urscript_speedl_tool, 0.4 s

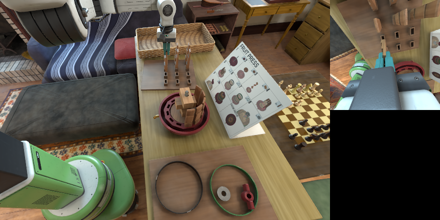R 2 501 755, 0 100 1, 100 0 -5, 8. Base. Camera 705, -1 82 57, 100 1 0

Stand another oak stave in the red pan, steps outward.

speedl(in_tool([-0.148, 0.094, -0.105, 0.00, -0.01, 1.28]), a=5)
rq_move(255)
set_base([0.000, 0.000, 0.000])
